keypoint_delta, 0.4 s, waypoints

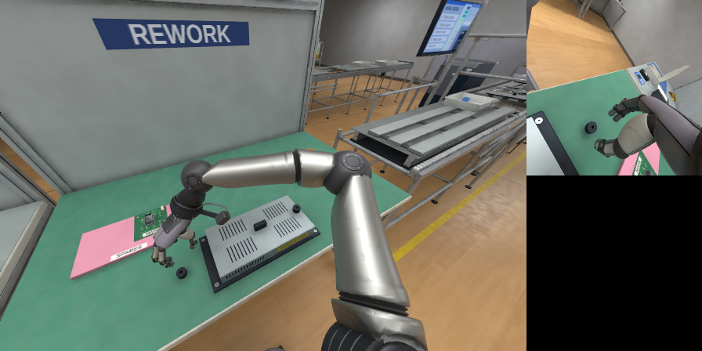R -196 409 207, 1 100 1, -75 1 -66, 41, tips 12 12 104, 20 66 105, 5 66 105, -9 34 55. Base. Camera 1306, 0 63 77, 100 0 0

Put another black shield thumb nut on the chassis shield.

R482532491468501512530499483t500500500i500500500m500500500r500500500 B500500500
